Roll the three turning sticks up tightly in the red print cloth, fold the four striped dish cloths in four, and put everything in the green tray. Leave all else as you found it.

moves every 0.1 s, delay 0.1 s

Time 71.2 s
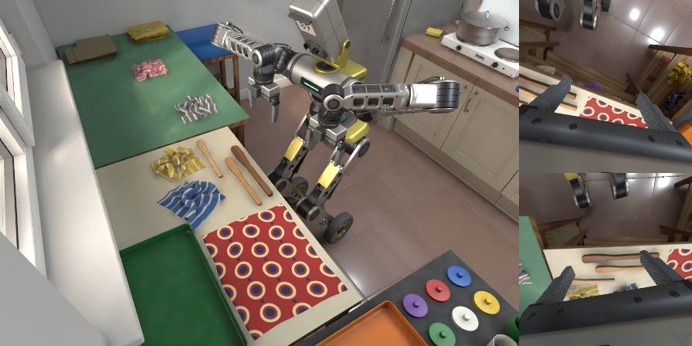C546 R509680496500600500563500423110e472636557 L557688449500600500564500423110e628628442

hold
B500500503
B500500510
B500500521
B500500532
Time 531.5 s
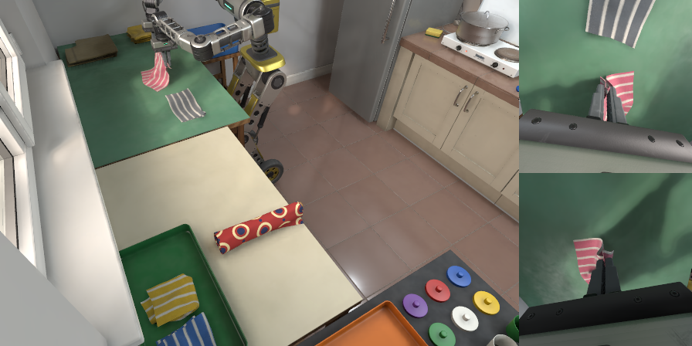C546 R373702675491599495586510549003e391644748 L395706630498600499413498451007e447660580

R521524513501500498500e505505510 L520522511503500495500
R521524512501500498500 L519521511503500494500
R520525512501500498500 L518521511503500494500
R519524511502500497500 L517520510503500495500
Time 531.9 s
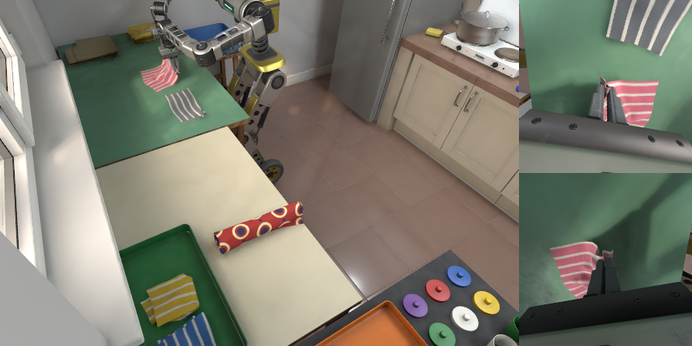C546 R382713680494600496587507549003e393647753 L404715635506600504413507451007e449666580

R518523511 L517519509503500495500
R516521510501500498500 L516516508503500494500
R515519509501500497500 L514513508504500493500
R513517508502500497500 L512511507504500493500
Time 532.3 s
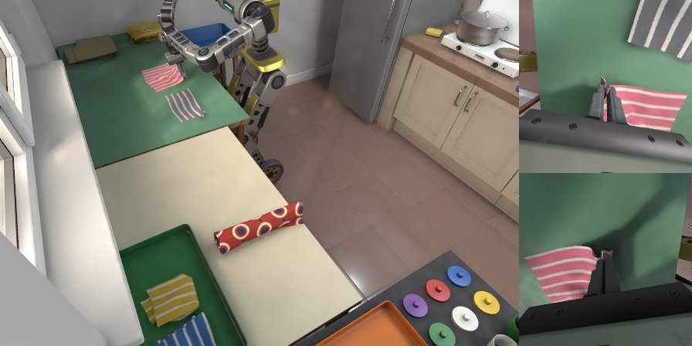C546 R389722684498600498587503549003e395650755 L410722638514599508414517451007e451672580

R510515506502500498500 L509510505504500493500
R505512503 L503510502
R500510500 L498510499500501500500
R498509499 L494510497498500503500
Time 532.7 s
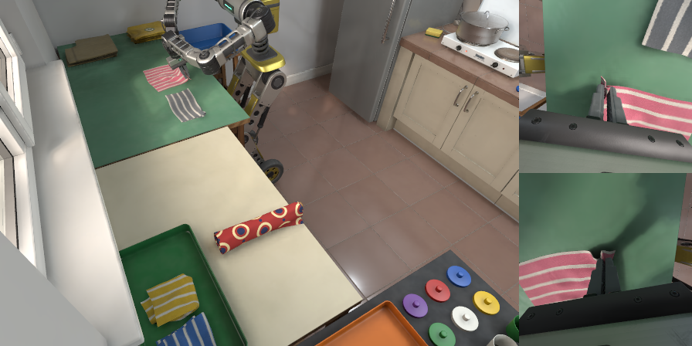C546 R392728685500600500587500549003e395652755 L412726639520597512415523452007e451675581

R498508499 L494509496497500505500
R499507500 L495509497495500509500
R500507500 L497508498493500513500
R501505501 L501506500493500512500e502497495
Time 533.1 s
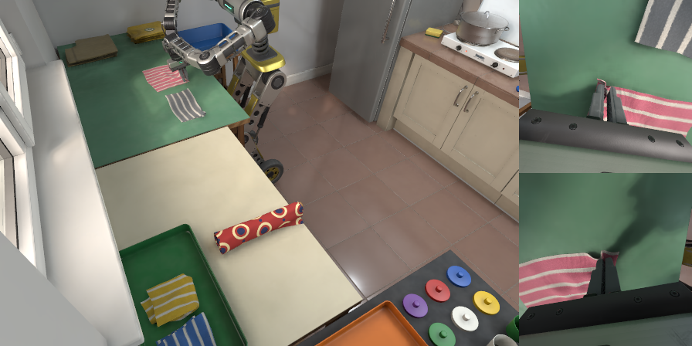C546 R391731685500600500587500549003e395654754 L410730638507600505413509451007e452675580

R503503502500500500507 L505504502495500508505
R503501502 L506503503497500504500
R503501502500500500513 L506503503499500501507
R503501502 L505501503
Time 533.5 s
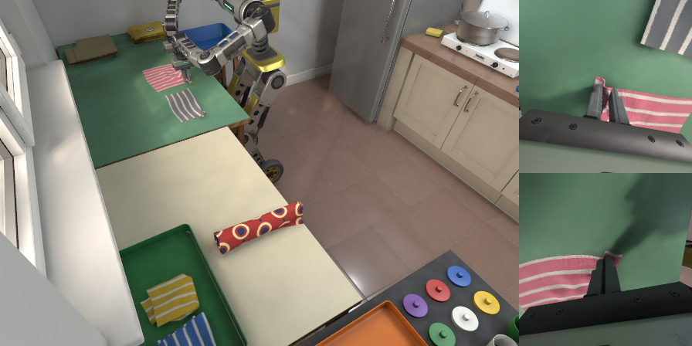C546 R393732686500600500587500549011e395654754 L412731639500600500413500451018e453675580

R504500502500500500511 L505500503500500500506
R504500502 L505500503
R504500502500500500507 L505500503500500500506
R503500502 L505500503
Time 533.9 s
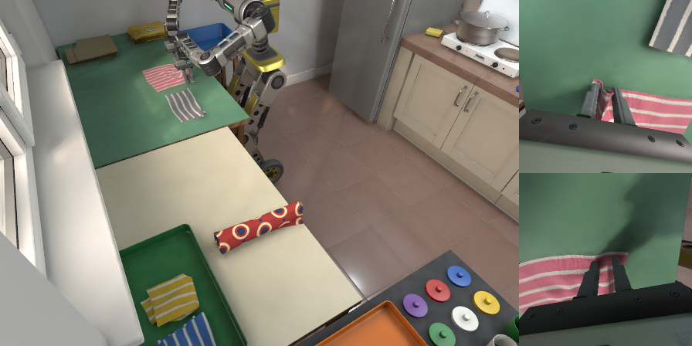C546 R394732687500600500587501549029e396654755 L414731641500600500413500451030e453675579

R503500502500500499507 L505501503500500500506
R503500502 L505501503
R502500501500500500497 L504500502500500500497
R501496501 L503496501
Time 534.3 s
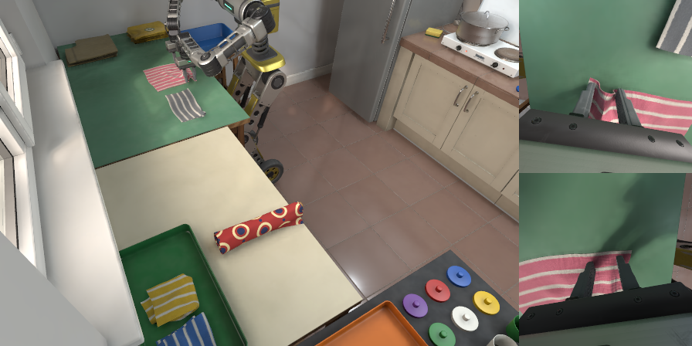C546 R395732687500600500587500549035e396654756 L416732642499600500413499451033e453676580

R500490501 L502491500
R497484500 L499484499
R493481497 L497480497
R486481494e496489495 L492480493
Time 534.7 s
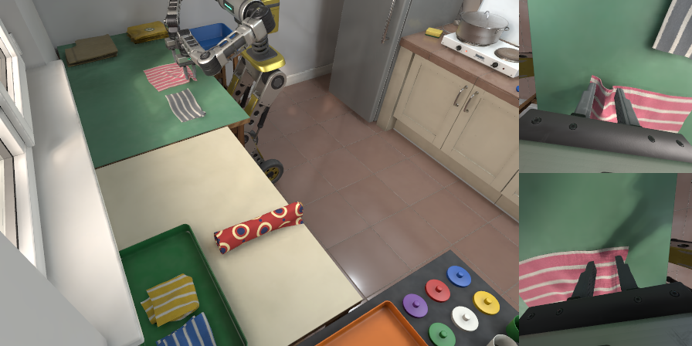C546 R394726687500600500587500549033e397652757 L416726641499600500413499451033e453673579

R479483490e493489490 L487483489
R473490487e492496488 L481491485
R470498486e491502484 L478499484
R472502488e491500483 L479502485
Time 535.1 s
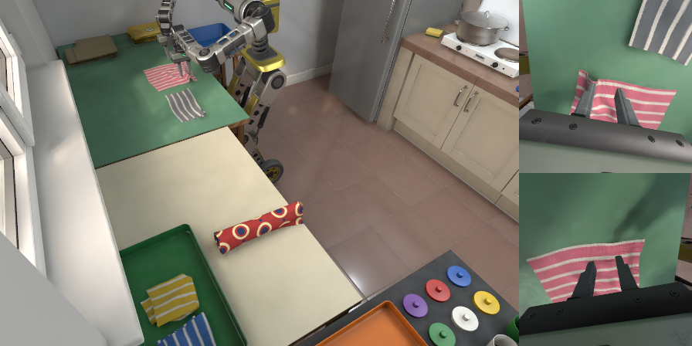C546 R383721682500600500587500549033e393650752 L409721636500600500413500451033e452670577

R478503490e493501486 L483502488
R487501494 L490501493500500500500
hold
L500500500
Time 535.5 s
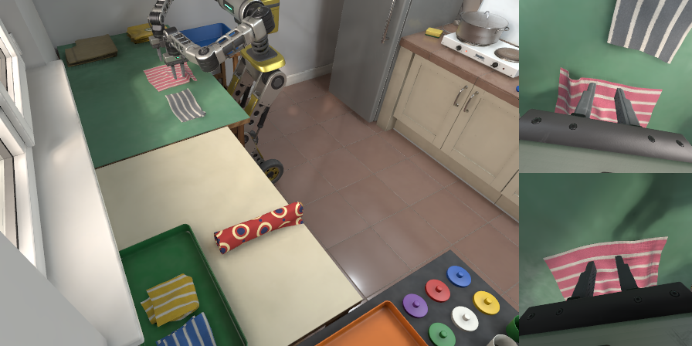C546 R377722680500600500587500549033e391650748 L404722632500600500413500451033e451669578

hold
L502501501500500500497
L511503509
L520506517
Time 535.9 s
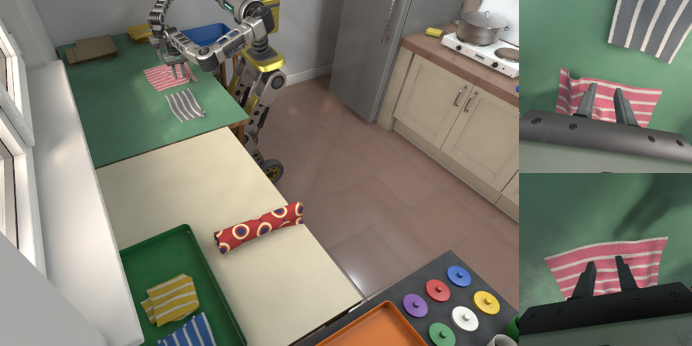C546 R377722680500600500587500549033e391650749 L406722634500600500413500451030e452670578

L525508521
L524510520
L517512514
L510514508
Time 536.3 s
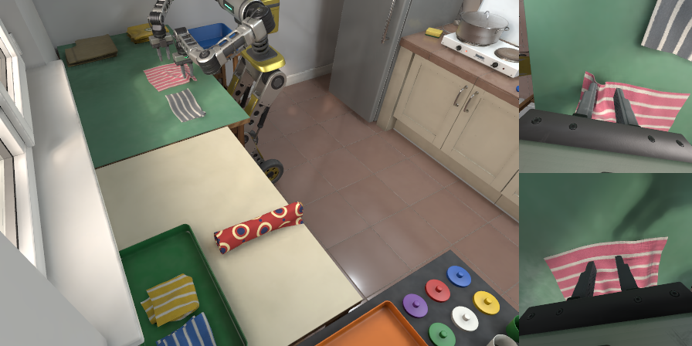C546 R377722680500600500587500549033e391650749 L415726641500600500413500451030e452674579

L504514503
L501511501
L500507499
L500505500500500500505
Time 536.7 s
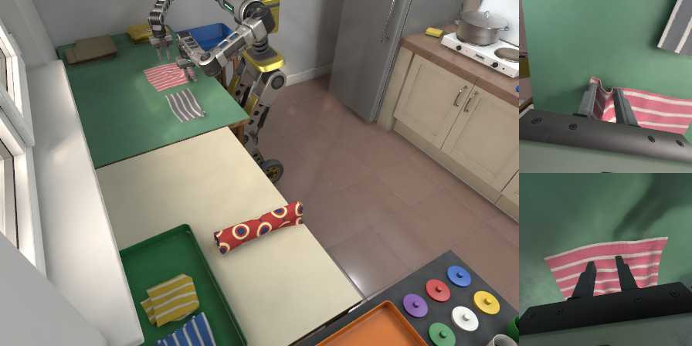C546 R377722680500600500587500549033e391650749 L417731642500600500413500451030e453676580

L501503500
L502501501500500500510
L503501501
L503501501500500500505
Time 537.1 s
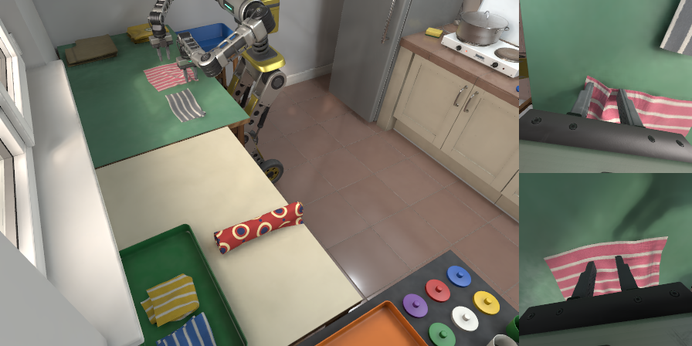C546 R377722680500600500587500549033e391650749 L417732643500600500413500451039e453677580

L503501502
L503501502500500499506
L503501502
L503501501500500500505
